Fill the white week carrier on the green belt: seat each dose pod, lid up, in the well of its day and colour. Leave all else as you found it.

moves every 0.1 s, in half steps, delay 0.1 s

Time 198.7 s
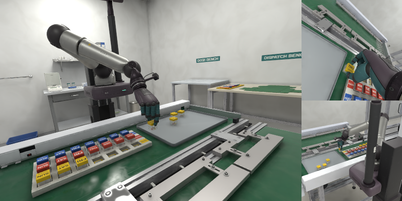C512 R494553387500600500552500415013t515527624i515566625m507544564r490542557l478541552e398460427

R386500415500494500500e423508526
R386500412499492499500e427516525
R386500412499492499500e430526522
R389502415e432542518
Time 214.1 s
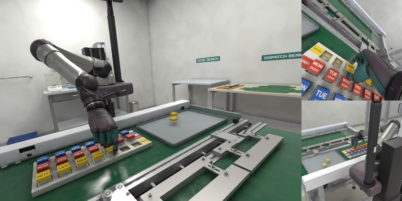C512 R463563363500600500559500419018t515525624i515571625m506545562r490543556l478542551e380472430

R504472507t500496501
R511460514t500497501m500500501e497482508
R526460530t500499500i500501500m500499505r500498503l500499503
R544466549500498500500t500501500m500499506r500498506
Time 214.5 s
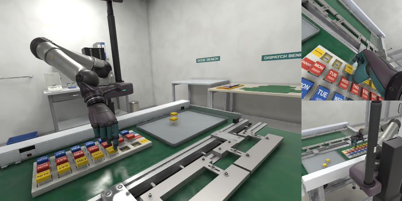C512 R465558365500600500559500419022t515521625i515571625m506545564r490542557l478541552e380469431

R566478573m500500506r500499504l501497504e530466497
R585490593m500500506r500500502l501499504e543472490
R597498606500498500500m500499504r500500502l500499504e551482482
R604500613m500499503l500500503e560490476
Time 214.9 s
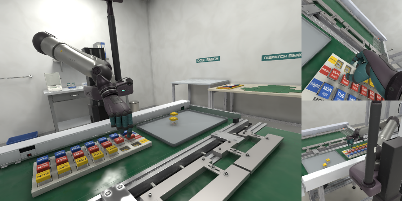C512 R481555381500600500560500420021t515522625i515572625m506544572r490541562l478539558e386464430

R606500615r500500502e566500471
R604502616m500500502r500500502l501500501e574506468
R604504616500498500500m500500501r500500502e584512467
R604504616r500500502l500500501e594514469
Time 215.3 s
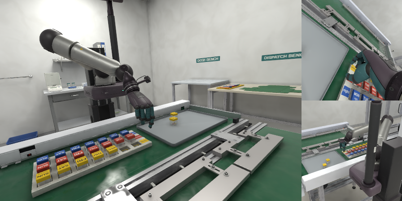C512 R497556399500600500560500420021t515522625i515572625m506543574r490541564l479539559e399464425

R603504615e605516472
R603504615r500499501e615518476
R596504607500498500500e614518483
R584504594e604516490
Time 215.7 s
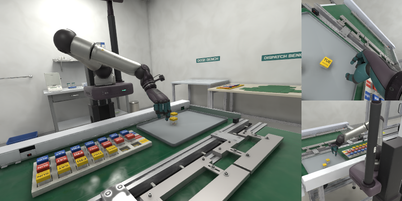C512 R517557420500600500561500421021t515522625i515572625m506543574r490540566l478539560e418467420

R564502571e585512497
R544500549e559510499
R526500530
hold
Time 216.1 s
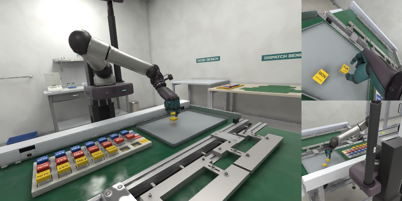C512 R525557428500600500561500421021t515522625i515572625m506543574r490540566l478539560e430469420

hold
hold
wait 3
R496500498
hold
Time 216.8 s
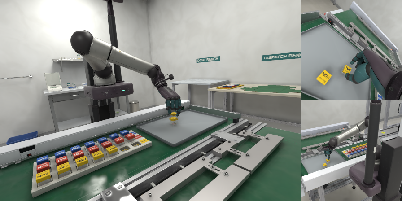C512 R525557429500600500561500421021t515522625i515572625m506543574r490540566l478539560e431469420

hold
hold
hold
R497512503500498500500t500497500i500503500
R497526503500496500500
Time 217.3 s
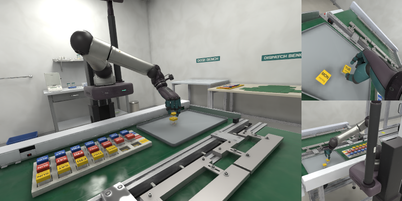C512 R525558429500600500562500421022t515521625i515573625m506543574r490540566l478539560e430469420

R497532503
R499528501
R499518501
hold
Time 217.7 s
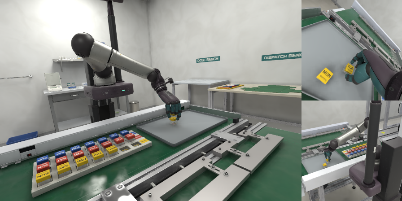C512 R525563429500600500563500422025t515519625i515575625m506543574r490540566l478539560e431472419

hold
hold
Rt500506500i500495500
hold
Rt500506500i500495500
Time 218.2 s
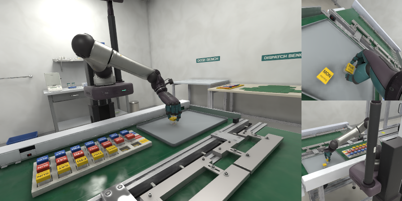C512 R525563429500600500563500422018t515524625i515570625m506543574r490540566l478539560e431472419

Rt500505500i500495500
Rt500505500i500495500
Rt500501500i500499500
Rt500506498i500494498m500500499r500500499l500500499
Rt501511497i501489497m500500497r500500497l501500497
Rt501514496i502486496
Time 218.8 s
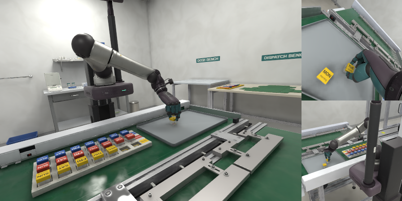C512 R525563429500600500563500422014t515527624i515568625m506543573r490540565l478539559e431472419

R497492500m500500497r500500497l501501497
R497482500t501514496i502486496m500500497r500500497l501501497
R499466501m500500497r500500497
R497458500m500500497r500500497l500500498
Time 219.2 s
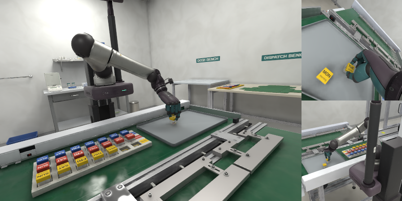C512 R525562429500600500563500422013t515528624i515567625m507543569r490540561l479540555e431470419

R490456493
R481458482m500500497r500501497l500500498e466478505
R464468462500502500500
R445478439m500500497l500501498
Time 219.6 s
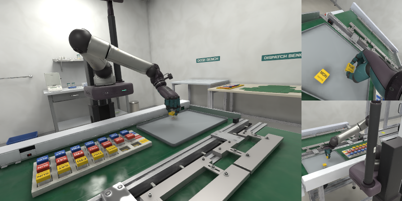C512 R522554426500600500563500422013t515528624i515567625m507543565r491541557l479540552e425466421

R423488416m500501498r499501499
R408494397500502500500e388492512
R399498387500504500500
R394500382m500501499r500502499l500501499
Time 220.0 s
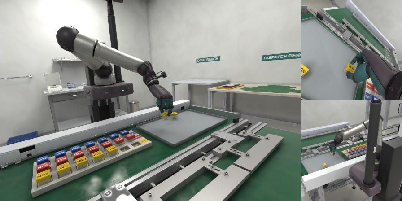C512 R508553409500600500561500421013t515528624i515567625m507544563r490541557l478541551e408464423

R394500382e402498527
R394502382499502499500
R396502384499504499500
R397502385e434508524
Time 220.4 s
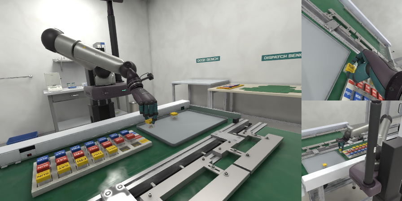C512 R491553391500600500560500420013t515528624i515567625m507545562r490543556l478542550e392463428

R410500398e446512518
R422500414500502500500e457516513
R445498439500502500500
R463498461
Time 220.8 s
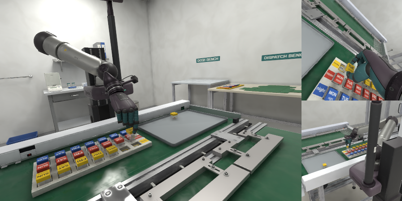C512 R476553373500600500559500419013t515528624i515567625m507545562r490543556l478542550e384465430

R482498481
hold
hold
hold
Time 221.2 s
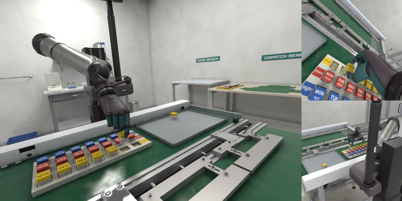C512 R473553369500600500559500419013t515528624i515567625m507545562r490543556l478542550e383466431

hold
hold
R501498504
R503498506
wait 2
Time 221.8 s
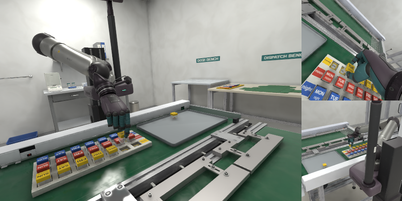C512 R473553370500600500559500419013t515528624i515567625m507545562r490543556l478542550e384466431

hold
R499514501
R499526501500498500500
R499536501500496500500
R499534501e499526490
